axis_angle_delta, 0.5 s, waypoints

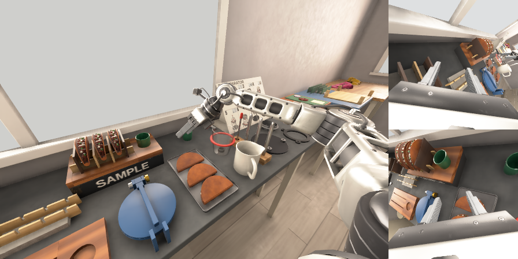R 526 -265 164, 42 53 -73, 51 -81 -29, 60. L 584 369 168, 51 -72 -46, -60 -69 41, 59. Base. Head -32 30. Camera 116 -48 444, 73 -46 -50, -54 -84 0

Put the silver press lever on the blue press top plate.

right position: 0.1 -2.9 3.1; rotation: -0.10 -0.64 0.76 31.4
left position: 4.8 11.5 -1.2; rotation: 0.63 0.25 0.73 43.3
base: 0.0 0.0 0.0
head: 0.1 0.0
